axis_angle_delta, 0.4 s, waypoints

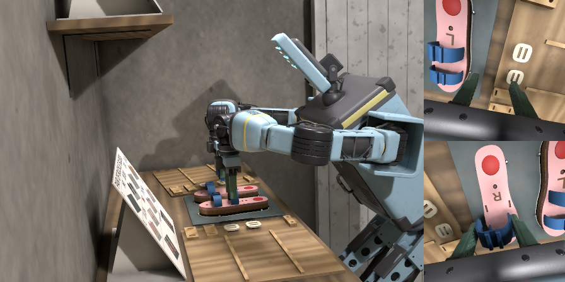R 523 -108 107, 1 -1 -100, -2 100 -1, 57. L 535 148 111, 0 -1 -100, 0 100 -1, 56. Base. Camera 793 1574 559, -14 -97 -19, -99 16 -6

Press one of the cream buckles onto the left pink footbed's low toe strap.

right position: -1.2 1.2 -2.8; rotation: 0.52 0.69 -0.50 0.4; gripper: 4.8
left position: 1.5 5.8 -3.8; rotation: 0.97 0.23 -0.06 0.6
base: 0.0 0.0 0.0
